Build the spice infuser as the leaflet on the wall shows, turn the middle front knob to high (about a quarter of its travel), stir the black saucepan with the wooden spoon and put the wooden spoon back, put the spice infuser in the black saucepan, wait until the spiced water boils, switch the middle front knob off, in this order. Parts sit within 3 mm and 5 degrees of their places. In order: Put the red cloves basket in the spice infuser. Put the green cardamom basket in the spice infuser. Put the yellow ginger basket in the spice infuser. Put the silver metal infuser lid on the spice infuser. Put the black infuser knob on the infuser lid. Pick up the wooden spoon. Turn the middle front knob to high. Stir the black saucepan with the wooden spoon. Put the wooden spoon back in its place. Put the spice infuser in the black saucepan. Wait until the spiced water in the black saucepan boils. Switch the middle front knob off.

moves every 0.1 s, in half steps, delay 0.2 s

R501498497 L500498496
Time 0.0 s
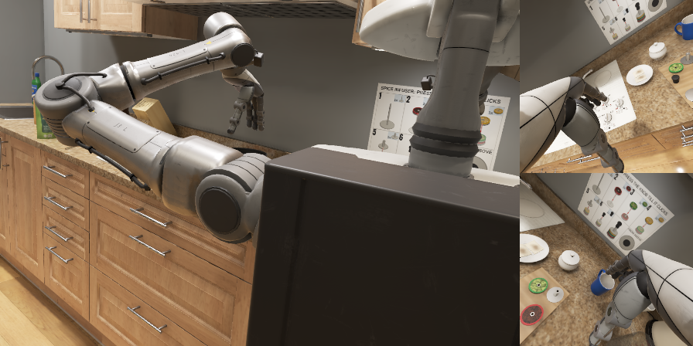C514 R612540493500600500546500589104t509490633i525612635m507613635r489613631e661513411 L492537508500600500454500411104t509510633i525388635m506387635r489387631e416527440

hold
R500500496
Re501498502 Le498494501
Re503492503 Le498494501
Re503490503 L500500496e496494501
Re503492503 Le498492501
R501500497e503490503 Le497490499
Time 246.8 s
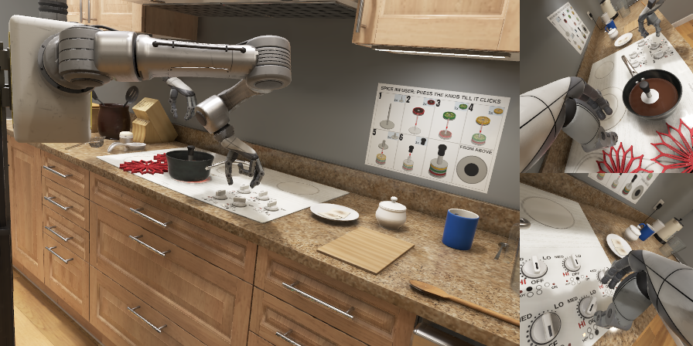C514 R491587563500600500600500501051t513517634i526584635m507584635r489543571e500498493 L424554662500600500403500525032t515473634i525425635m507425635r488425632e313491667

hold
hold
hold
hold
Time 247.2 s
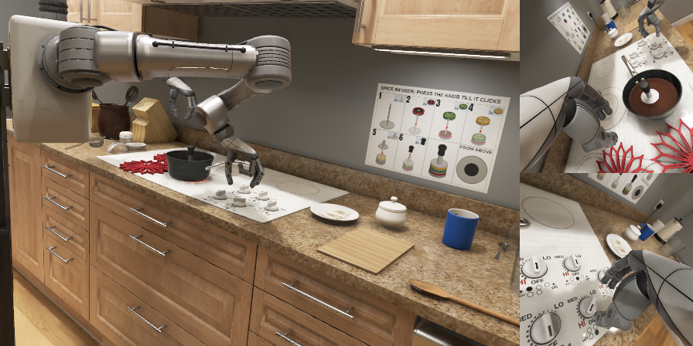C514 R491587563500600500600500501051t513517634i526584635m507584635r489543571e500498493 L424554662500600500403500525032t515473634i525425635m507425635r488425632e313491667

hold
hold
hold
hold
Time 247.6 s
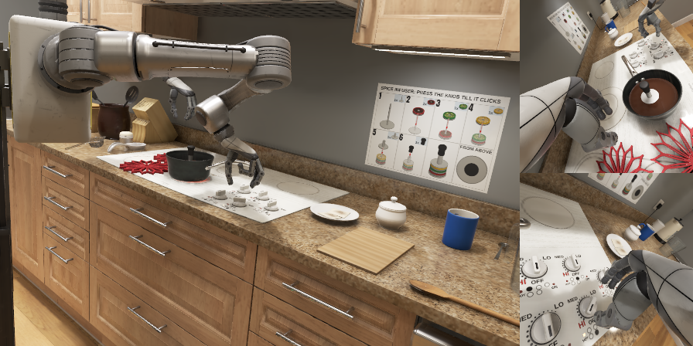C514 R491587563500600500600500501051t513517634i526584635m507584635r489543571e500498493 L424554662500600500403500525032t515473634i525425635m507425635r488425632e313491667

hold
hold
hold
hold
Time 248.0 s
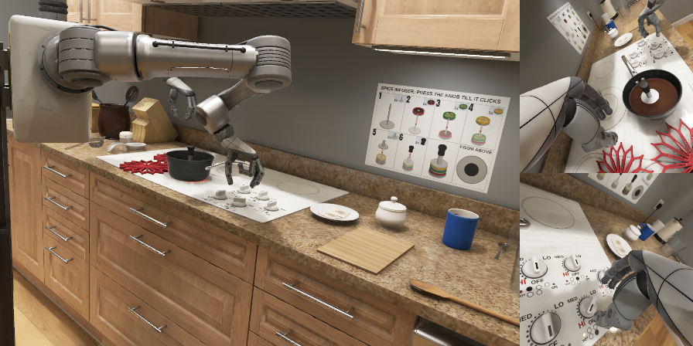C514 R491587563500600500600500501051t513517634i526584635m507584635r489543571e500498493 L424554662500600500403500525032t515473634i525425635m507425635r488425632e313491667

hold
hold
hold
hold
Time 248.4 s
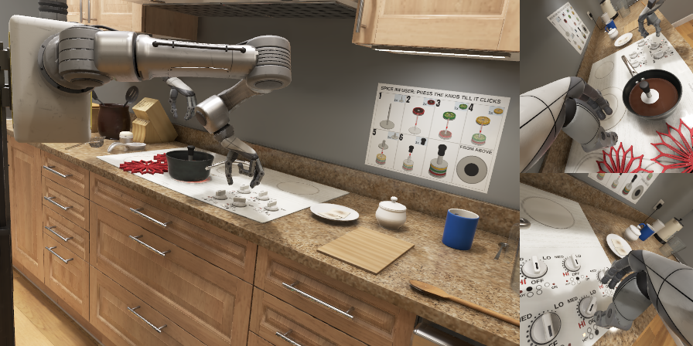C514 R491587563500600500600500501051t513517634i526584635m507584635r489543571e500498493 L424554662500600500403500525032t515473634i525425635m507425635r488425632e313491667

hold
hold
hold
hold
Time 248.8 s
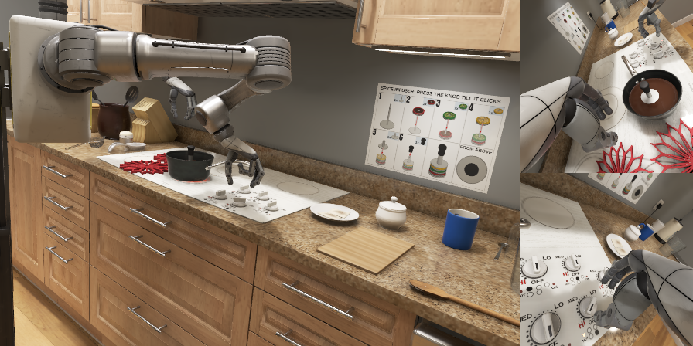C514 R491587563500600500600500501051t513517634i526584635m507584635r489543571e500498493 L424554662500600500403500525032t515473634i525425635m507425635r488425632e313491667

hold
hold
hold
hold
